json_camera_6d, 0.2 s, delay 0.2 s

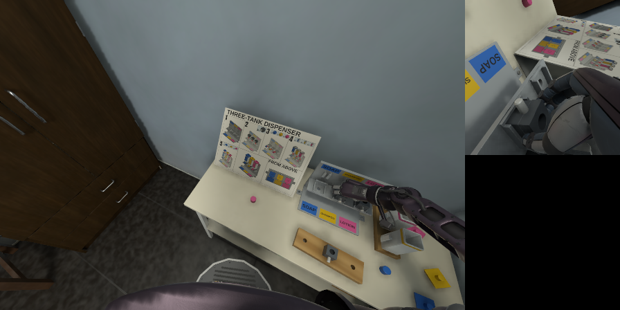R 432 153 656, 19 25 95, -90 -34 27, 30, tips 12 16 104, 20 59 105, 5 59 106, -8 35 47, -18 35 43. Base. Head 7 52. Camera 730, 0 -61 -79
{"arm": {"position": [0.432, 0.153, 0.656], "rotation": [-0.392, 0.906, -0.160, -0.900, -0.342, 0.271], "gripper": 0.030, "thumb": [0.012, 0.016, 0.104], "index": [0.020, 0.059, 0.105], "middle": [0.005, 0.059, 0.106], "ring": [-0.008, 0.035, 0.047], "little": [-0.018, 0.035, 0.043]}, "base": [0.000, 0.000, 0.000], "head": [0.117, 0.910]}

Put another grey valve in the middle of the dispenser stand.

{"arm": {"position": [0.431, 0.153, 0.656], "rotation": [-0.392, 0.906, -0.161, -0.900, -0.341, 0.272], "gripper": 0.031, "thumb": [0.012, 0.014, 0.104], "index": [0.020, 0.061, 0.105], "middle": [0.005, 0.061, 0.106], "ring": [-0.008, 0.035, 0.047], "little": [-0.018, 0.035, 0.043]}, "base": [0.000, 0.000, 0.000], "head": [0.117, 0.910]}
